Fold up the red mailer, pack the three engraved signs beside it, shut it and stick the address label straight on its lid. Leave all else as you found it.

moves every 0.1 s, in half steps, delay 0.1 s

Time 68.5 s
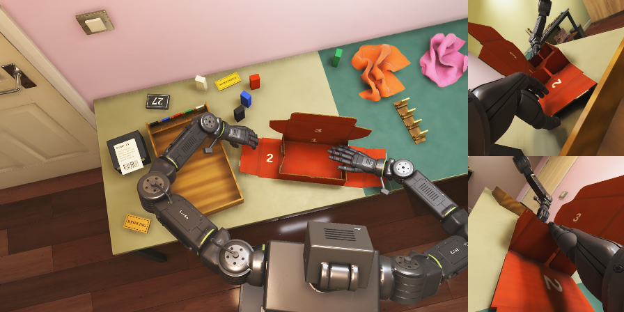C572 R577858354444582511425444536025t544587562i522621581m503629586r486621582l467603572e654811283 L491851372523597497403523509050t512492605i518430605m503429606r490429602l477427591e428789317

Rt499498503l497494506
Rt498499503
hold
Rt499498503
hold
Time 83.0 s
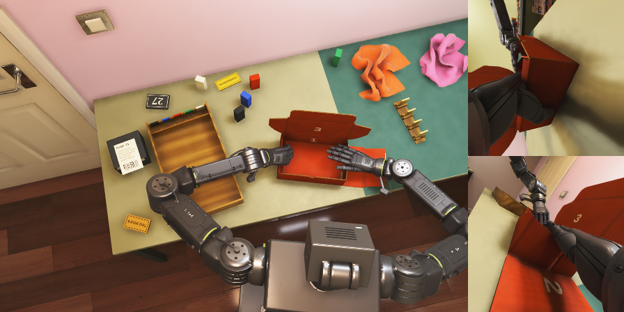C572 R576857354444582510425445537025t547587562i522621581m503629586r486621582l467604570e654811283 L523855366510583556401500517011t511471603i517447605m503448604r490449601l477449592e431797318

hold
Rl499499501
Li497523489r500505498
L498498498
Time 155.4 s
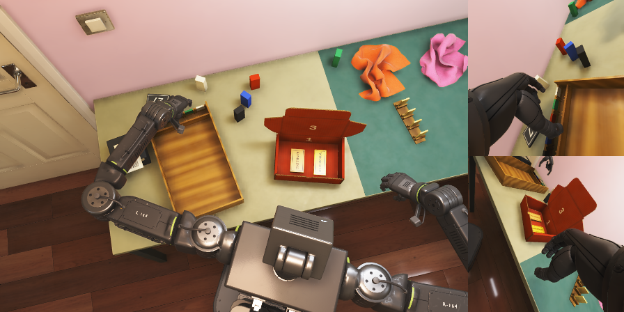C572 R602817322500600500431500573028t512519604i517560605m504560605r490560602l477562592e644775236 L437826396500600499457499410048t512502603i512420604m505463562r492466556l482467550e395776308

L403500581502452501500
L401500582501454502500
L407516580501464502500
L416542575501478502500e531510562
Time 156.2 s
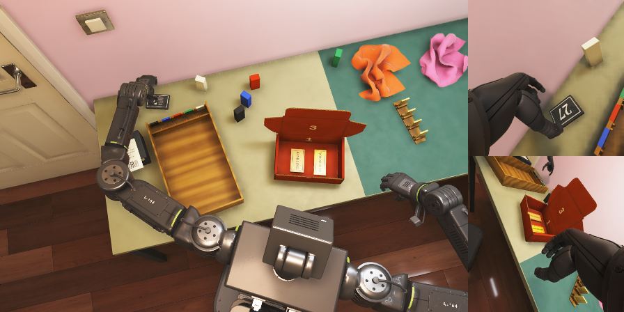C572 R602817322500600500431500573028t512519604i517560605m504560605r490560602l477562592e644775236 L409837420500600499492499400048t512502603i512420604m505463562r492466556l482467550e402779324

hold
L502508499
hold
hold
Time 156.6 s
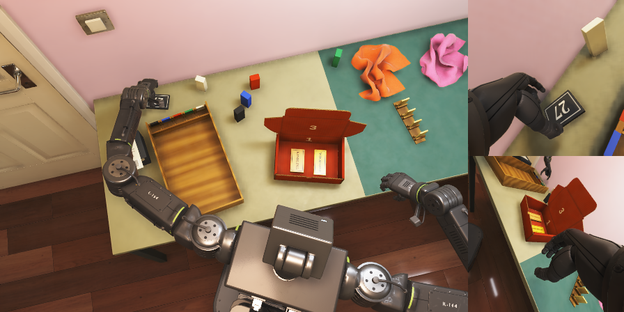C572 R602817322500600500431500573028t512519604i517560605m504560605r490560602l477562592e644775236 L408845422500600500492500400048t512502603i512420604m505463562r492466556l482467550e404781327

hold
hold
L503498497
L505496496
hold
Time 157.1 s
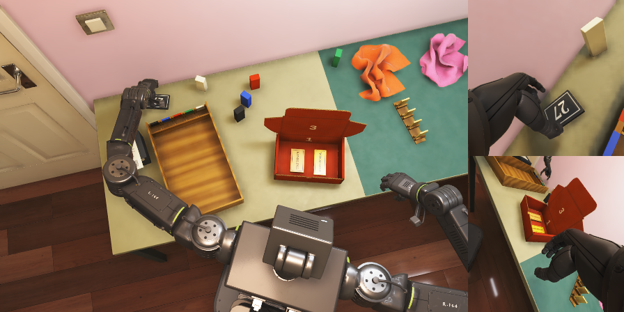C572 R602817322500600500431500573028t512519604i517560605m503560605r490560602l477562592e644775236 L409845422500600500492500400048t512502603i512420604m505463562r492466556l482467550e405781327

hold
hold
L494518502
L489540505
L487558506
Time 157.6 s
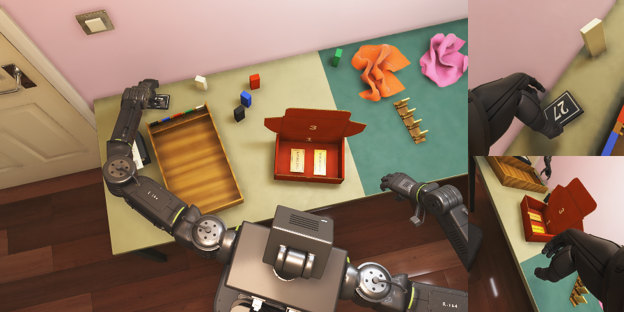C572 R602817322500600500431500573028t512519604i517560605m503560605r490560602l477562592e644775236 L409845421500600500492500400048t512502603i512420604m505463562r492466556l482467550e404781327

L489562503
L494550502
L498536499
L499518498
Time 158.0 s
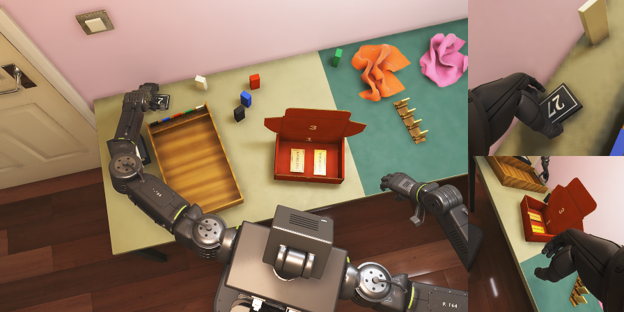C572 R602817322500600500431500573028t512519604i517560605m504560605r490560602l477562592e644775236 L407855423500600500492500400048t512502603i512420604m505463562r492466556l482467550e407785330

hold
hold
hold
L501502498t500498499i500503497
L502506499t500494494i500505494
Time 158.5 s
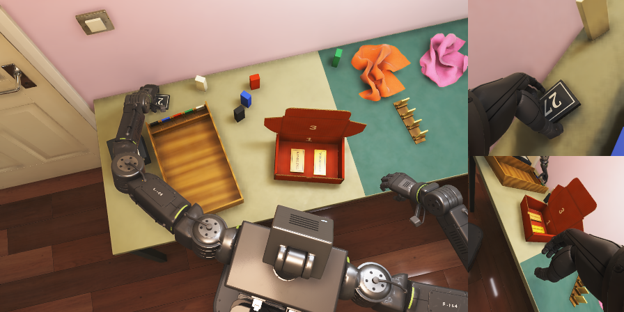C572 R602817322500600500431500573028t512519604i517560605m504560605r490560602l477562592e644775236 L407858423500600500492500400048t512502603i512420604m505463562r492466556l482467550e408786331

L501510498i500504494
L500510500t500495494i500504494
L499510498t500498498i500504494
L499510498t500500501i500503497
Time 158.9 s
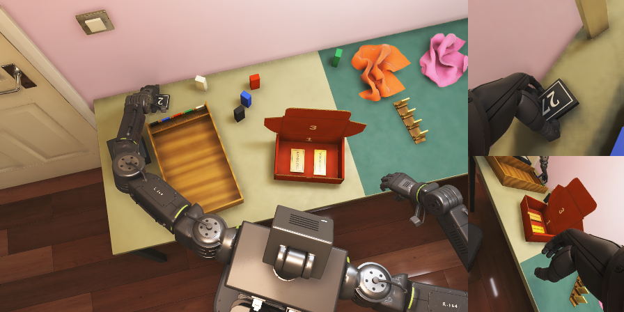C572 R602817322500600500431500573028t512519604i517560605m504560605r490560602l477562592e644775236 L407859423500600500492500400039t513496597i512426597m505463562r492466556l482467550e408787331

L501508498t500496500i501503502r500500499l500500499
Lt500492500i501507503m500500498r500500497l500500498
Lt501489499i501510501m500500497
Ll500500498
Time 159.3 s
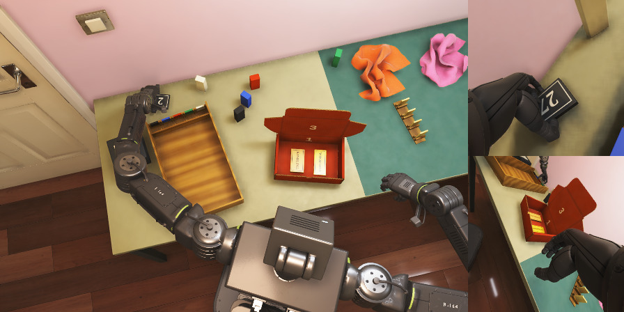C572 R602817321500600500431500573028t512519604i517560605m504560605r490560602l477562592e644775236 L407860423499600500492500400038t512495596i513427596m505463561r492466555l482467549e409787331

Li501510499m500500497r500500498l501500498
Lr500500498
Lm500500497r500500498l500500498
hold
L499502498m500500497r500500498l500500498
L499496498
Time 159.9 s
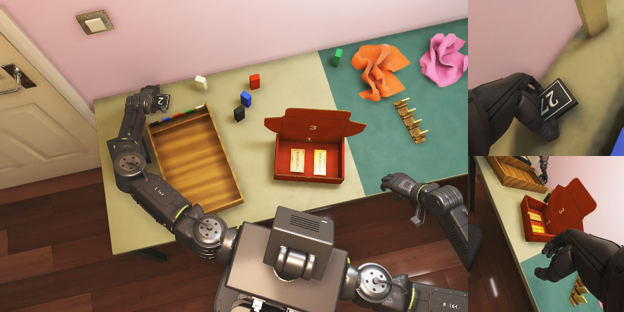C572 R602817321500600500431500573028t512519604i517560605m504560605r490560602l477562592e644775236 L407860423499600500492500400037t512495595i513428596m505463556r492466551l482467546e409787331

L499488498t502490500m500500498r500500498l500499498
L499480496
L499458496
L502428493t501490499m500499499r499499499l500499499
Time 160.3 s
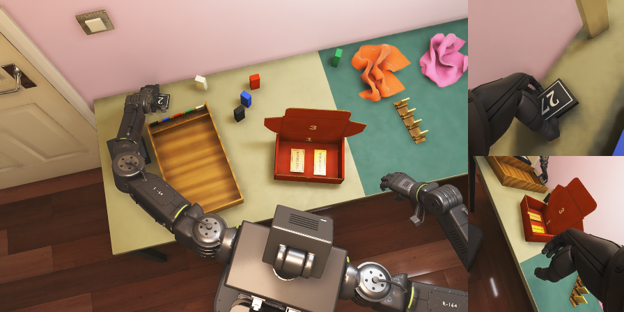C572 R602817322500600500431500573028t512519604i517560605m504560605r490560602l477562592e644775236 L407858423499600500492500400036t513494596i513427596m505463554r492466549l482466544e408787331

L502420491
L502440493
hold
L501490498r500499499
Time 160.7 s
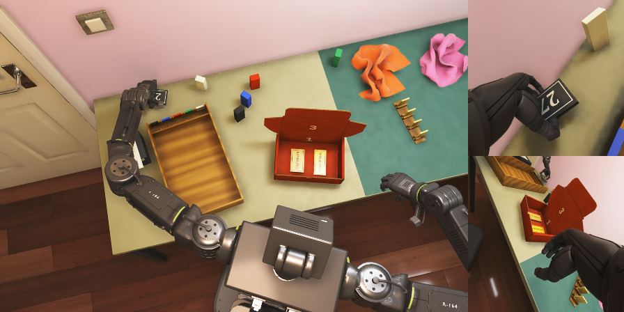C572 R602817322500600500431500573028t512519604i517560605m503560605r490560602l477562592e644775236 L407848422499600500492500400037t513494596i513427596m505462553r491465548l482465543e405783328

hold
hold
hold
hold
L501454498
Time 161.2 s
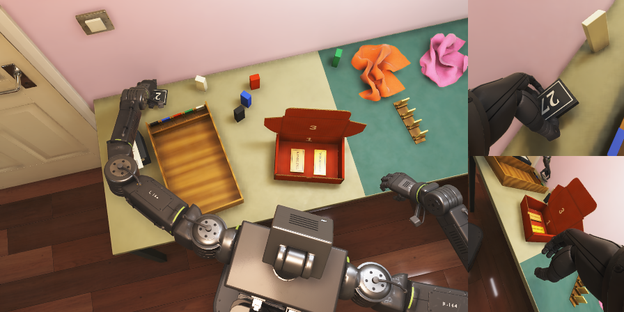C572 R602817322500600500431500573028t512519604i517560605m504560605r490560602l477562592e644775236 L407848422500600500492500400037t513494596i513427596m505462553r492465547l482465543e405782327

L503414497
L514384485
L533386469500502500500
L553412449500514500500
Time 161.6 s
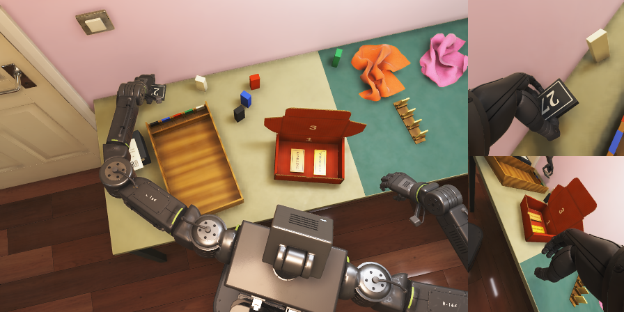C572 R602817322500600500431500573028t512519604i517560605m503560605r490560602l477562592e644775236 L408835421500600500492500400037t513494596i513427596m505462553r492465547l482465543e403780325

L572440433500528500500
L585466422500540500500
L592478416498548499500
L596484415498550499500
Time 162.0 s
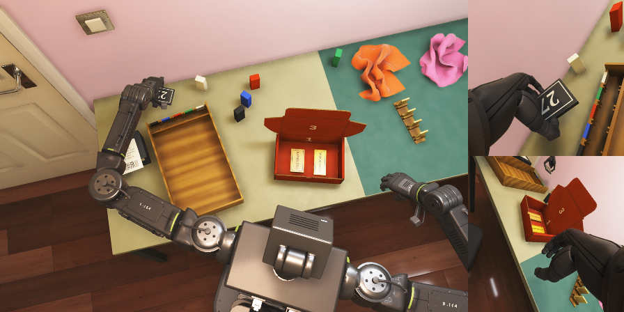C572 R602817322500600500431500573028t512519604i517560605m504560605r490560602l477562592e644775236 L419826411499600501478501402037t513494596i513427596m505462553r492465547l482465543e398777317

L595486413498552499500
L595486413499552498500
L593486414499552498500
L595486413499552498500
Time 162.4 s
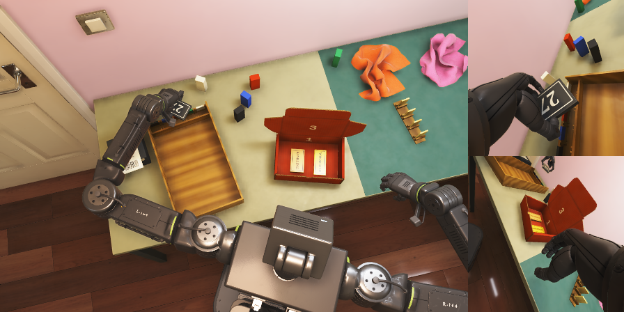C572 R602817322500600500431500573028t512519604i517560605m504560605r490560602l477562592e644775236 L434823398499600501451500413037t513494596i513427596m505462553r492465547l482465543e395776309

L595486413498552499500
Re501500502 L595486413498552499500e496506487
L593486414498552499500
L595486413498552499500t499490499r500499500
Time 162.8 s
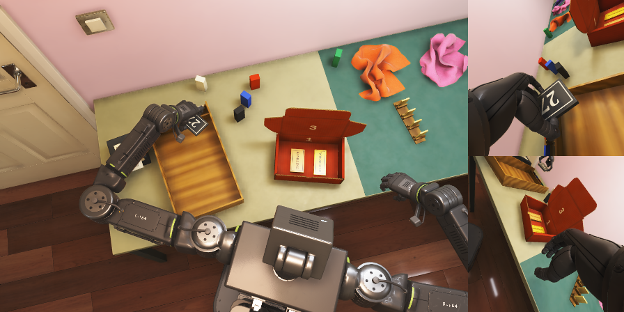C572 R602817322500600500431500573028t512519604i517560605m504560605r490560602l477562592e644775236 L449821384499600501429500430037t513494596i513427596m505462553r492465547l482465543e394775305

L595486413498552499500
L595486413498552499500
L593486414499552498500
L593486414499552498500
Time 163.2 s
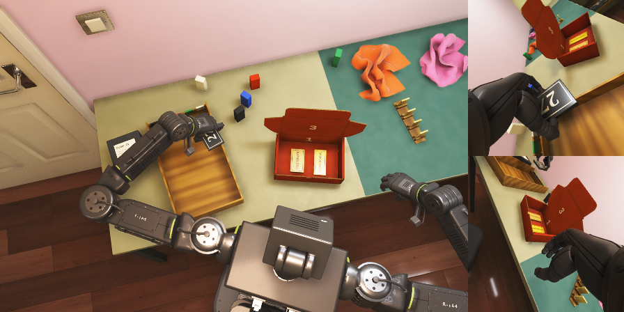C572 R602817322500600500431500573028t512519604i517560605m504560605r490560602l477562592e644775236 L464819371499600501412499453037t512494595i513427596m505462553r492464547l482465543e394776305

L588486417499548498500
L565490439498536499500
hold
hold
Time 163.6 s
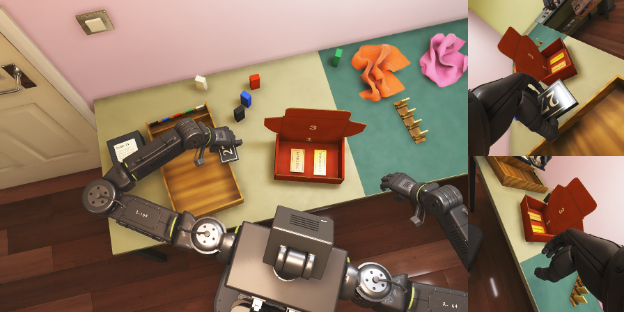C572 R602817322500600500431500573028t512519604i517560605m504560605r490560602l477562592e644775236 L477817359499600501403500476037t512494595i513427596m505462553r492464547l482465543e395775309

hold
hold
hold
hold
Lt502490499 B499496505
